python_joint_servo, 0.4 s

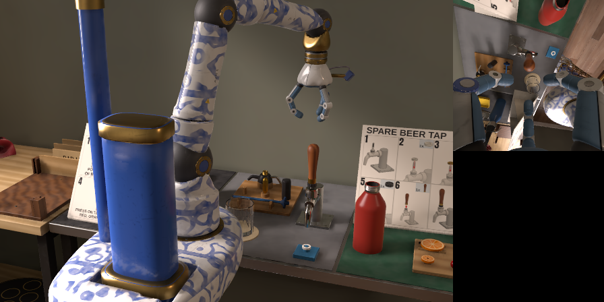R joints 24 9 -7 95 1 76 162, 414 -208 347, -1 0 -100, -97 24 1, 54, tips 0 -35 136, 30 18 136, -30 17 136. Torso joints 581. Base. Camera -1066 -548 786, 87 35 -34, 37 -93 -1
arm.servo_j([0.419, 0.162, -0.129, 1.665, 0.021, 1.322, 2.834])
arm.gripper.move(0.054)
arm.move_thumb(0.000, -0.035, 0.136)
arm.move_index(0.030, 0.018, 0.136)
arm.move_middle(-0.030, 0.017, 0.136)
torso.move(0.581)
base.move(0.000, 0.000, 0.000)

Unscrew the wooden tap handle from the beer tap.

arm.servo_j([0.422, 0.199, -0.138, 1.768, 0.029, 1.184, 2.816])
arm.gripper.move(0.044)
arm.move_thumb(0.000, -0.030, 0.134)
arm.move_index(0.025, 0.014, 0.133)
arm.move_middle(-0.024, 0.014, 0.133)
